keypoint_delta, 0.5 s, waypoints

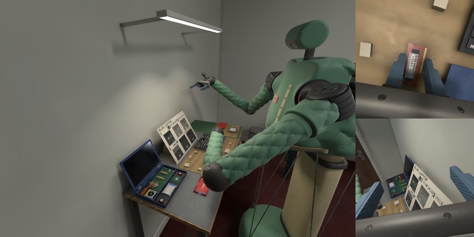R 143 297 1374, -73 14 -67, -68 -2 73, 110. L 189 744 1039, -29 95 14, 41 0 91, 29. Base. Camera 771, -2 38 92, 100 6 0

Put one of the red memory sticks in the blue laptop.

R500500500500500500500500500 L498475500497500491504500507 B500500500
